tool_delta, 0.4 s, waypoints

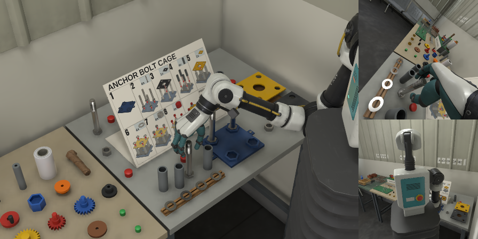R 8 1117 1134, -7 100 -4, -84 -8 -54, 41, tips 15 19 124, 24 75 126, 6 75 125, -10 40 66, -21 39 60. Base. Camera 1237, -1 66 75, 100 2 0

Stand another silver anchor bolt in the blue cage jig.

R501499507500500500501t500500500i500501500m500500500r500500500l500500500 B500500500
